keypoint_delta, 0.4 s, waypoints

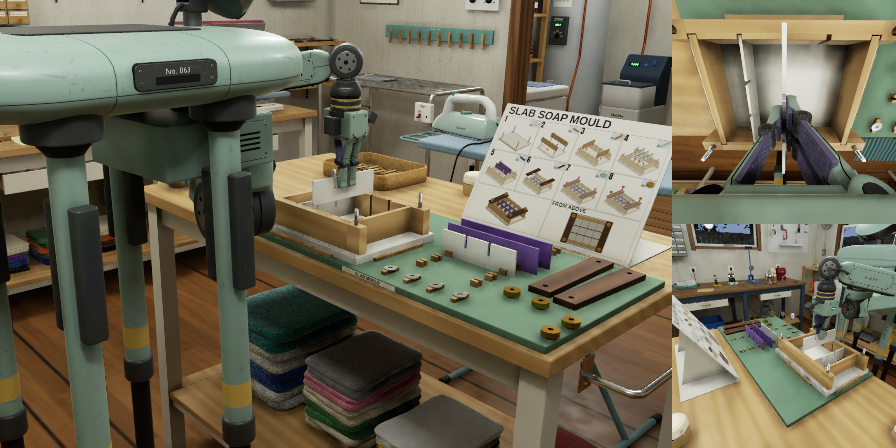R 23 377 1488, 0 100 0, 67 0 -74, 3. Base. Camera 1354, 0 31 95, 100 -1 0

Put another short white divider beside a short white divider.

R501507501503500495497500502 B500500500
